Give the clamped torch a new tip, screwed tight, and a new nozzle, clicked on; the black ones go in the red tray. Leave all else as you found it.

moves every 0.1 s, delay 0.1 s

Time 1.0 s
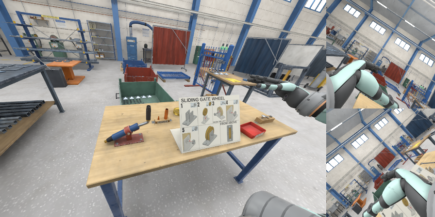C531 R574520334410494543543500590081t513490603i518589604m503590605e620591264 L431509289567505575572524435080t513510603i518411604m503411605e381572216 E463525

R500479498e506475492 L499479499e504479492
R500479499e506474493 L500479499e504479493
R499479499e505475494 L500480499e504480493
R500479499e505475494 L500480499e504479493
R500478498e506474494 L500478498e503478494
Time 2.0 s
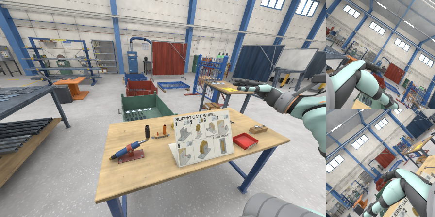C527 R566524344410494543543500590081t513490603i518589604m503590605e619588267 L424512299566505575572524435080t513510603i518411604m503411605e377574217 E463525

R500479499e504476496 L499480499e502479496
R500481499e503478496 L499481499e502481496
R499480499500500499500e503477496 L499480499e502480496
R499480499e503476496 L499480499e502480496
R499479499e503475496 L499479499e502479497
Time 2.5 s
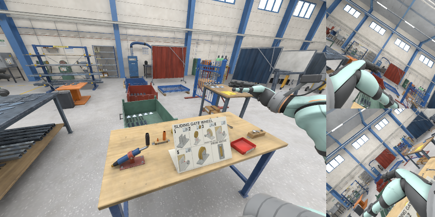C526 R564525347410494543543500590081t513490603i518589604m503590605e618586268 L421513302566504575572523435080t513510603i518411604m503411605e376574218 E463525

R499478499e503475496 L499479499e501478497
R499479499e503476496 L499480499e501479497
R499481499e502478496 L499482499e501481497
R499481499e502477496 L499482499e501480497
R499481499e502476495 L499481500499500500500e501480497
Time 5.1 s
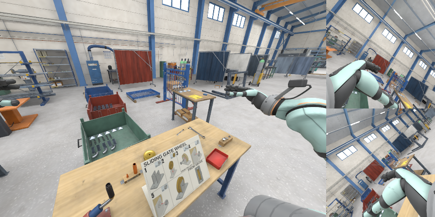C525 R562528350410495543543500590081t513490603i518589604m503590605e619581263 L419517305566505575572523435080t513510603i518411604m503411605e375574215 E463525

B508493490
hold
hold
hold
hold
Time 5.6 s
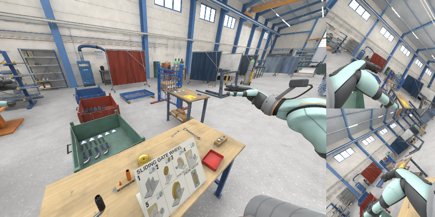C525 R561528349410495543543500590081t513490603i518589604m503590605e619581264 L418517304566505575572523435080t513510603i518411604m503411605e375574216 E463525

hold
R500501506
hold
hold
hold
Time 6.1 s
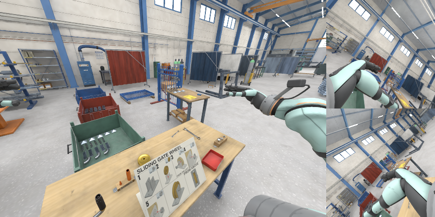C525 R561528351410495543543500590081t513490603i518589604m503590605e619581264 L419517305566505575572523435080t513510603i518411604m503411605e375574216 E463525

E500501
E505514
E515539
E525565
E530577
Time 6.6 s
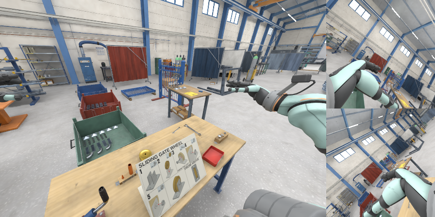C528 R564526349411495545545500589081t513490603i518589604m503590605e620580263 L420515307568505573571523433080t513510603i518411604m503411605e375573221 E465528

E526567
hold
hold
hold
hold
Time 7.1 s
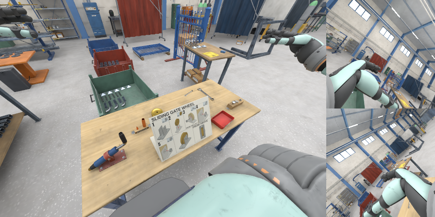C545 R578520343417495555555500584081t513490603i518589604m503590605e623573251 L430509319576505565562523425080t513510603i518411604m503411605e375566238 E471545

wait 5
Ri501500500m501500500
Ri502500500
Rm502500500
hold
hold
hold
hold
Re499506505
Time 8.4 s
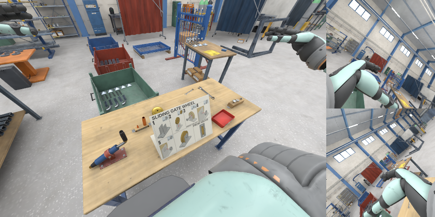C546 R578520343417495555555500583081t513490603i520589604m506590605e623573250 L431508319576505565562523425080t513510603i518411604m503411605e375566238 E471546

Re495519519
Re491529531
Re488529536
Re487527536
Re485523538
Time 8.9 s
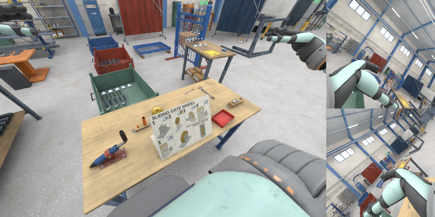C546 R578520343417495555555500583081t513490603i520589604m506590605e620584262 L431509319576505565562523425080t513510603i518411604m503411605e375566238 E471546

Re482521539
Re480517540
R498499499t500502501i500495501m500498500e480513537
R489503501500498497500t500507501i500490501m500492500
R479506503500497493500t500512501i500486501m500488500
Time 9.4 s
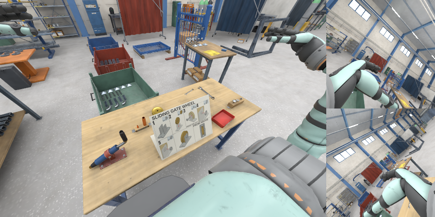C546 R578520344416495555555500584081t513490604i520586605m506588605e609595283 L431509319576505565562523425080t513510603i518411604m503411605e375566238 E471546

R469510504499496490500t500512501i500488500m500488500
R461514506499494488500i500489500m500488500
R456517508500493486500t500505499i500490500m500488500
R453517508500493485500t500503498i500496500m500490500e497495515
R452518509499493485500t500507499i500496500m500495500e497491518
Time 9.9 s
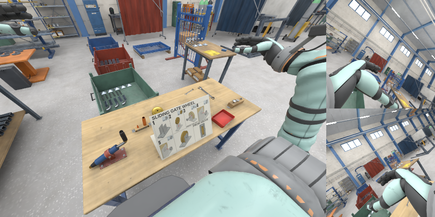C546 R557529348412514546545489589051t513505605i520567606m505569605e608594288 L431508319576505565562523425080t513510603i518411604m503411605e375566238 E471546

R452517509499493486500t500502500i500499500m500499500e505482513
R452517508499492486500t500512499i500491499m500493498e518465505
R453518507499492485500t500501500i500499500m500498500e516461510
R453518507499493485500t500504500
R452517508499493485500m500502501
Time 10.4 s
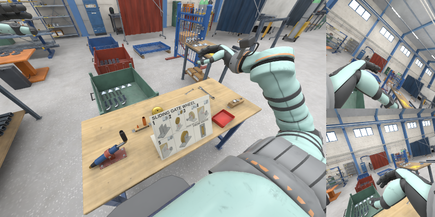C546 R531540353415540534528480594037t513513604i520562605m505563605e612581295 L431508319576505565562523425080t513510603i518411604m503411605e375566238 E471546

R450517506499492485500
R449516503499491484500e487451534
R450514498499491484500e479449535
R453511494499492484500e469462538
R454508487499492483500e455483544
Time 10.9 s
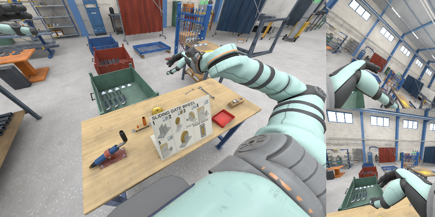C546 R504551354426564521507477597038t513514605i520564606m505564605e606556313 L431509319576505565562523425080t513510603i518411604m503411605e375566238 E471546

R451505481499491481500e443494548
R452503475499490481500
R453499470500490481500
R455500467500490481500
R458503466499490482500
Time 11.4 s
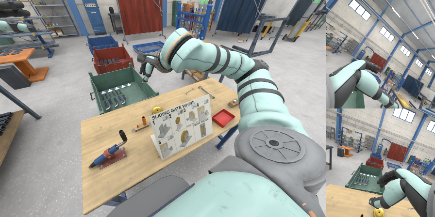C546 R479554342451587509482480596038t513514605i520564606m505564605e575546335 L431508319576505565562523425080t513510603i518411604m503411605e376565238 E471546

R461512469499491483500
R464524474499492485500e445497505
R469534481499493487500e454512503
R475540487500494489500e461521500
R480545492500495491500
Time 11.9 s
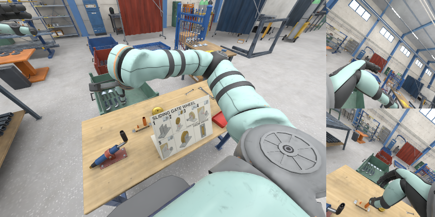C546 R459569328479598502463490592038t513514605i520564606m505564605e544542341 L431509319576505565562523425080t513510603i518411604m503411605e376566238 E471546

R484547495499496493500
R486548497499497494500
R487548497500497494500
R487548497500497495500e486537492
R488546498500497495500e488536491
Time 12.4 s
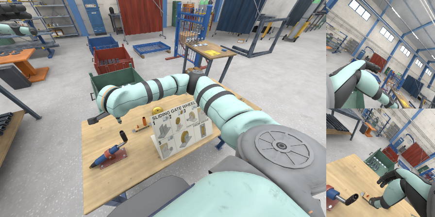C546 R450596326494600501455497589038t513514605i520564606m505564605e531557339 L431509319576505565562523425080t513510603i518411604m503411605e376566237 E471546

R490537498500497496500
R494525499500498498500
R498513499500499499500
R500504499
hold
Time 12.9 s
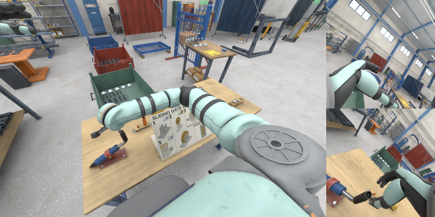C546 R446612325500600500452500588038t513514605i520564606m505564605e526570335 L431508318576505565562523425080t513510603i518411604m503411605e376566238 E471546

hold
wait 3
R502497499
hold
hold
R502513500
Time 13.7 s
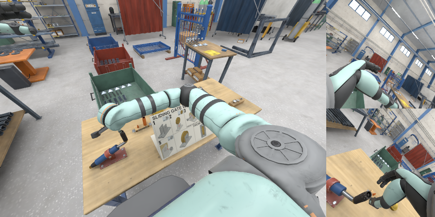C546 R446611325500600500452500588038t513514605i520564606m505564605e526570335 L431508319576505565562523425080t513510603i518411604m503411605e376566238 E471546

R502527501
R502532501
R501531500
R501528499
R502522499
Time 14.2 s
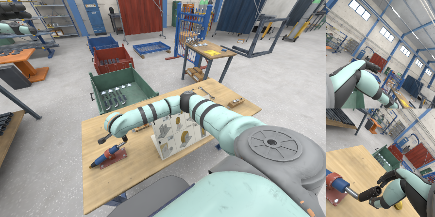C546 R446625326500600500452500588038t513514605i520564606m505564605e527578332 L431508319576505565562523425080t513510603i518411604m503411605e376566238 E471546

R502512499
hold
hold
hold
Rt500506500i500494500m500495500
hold
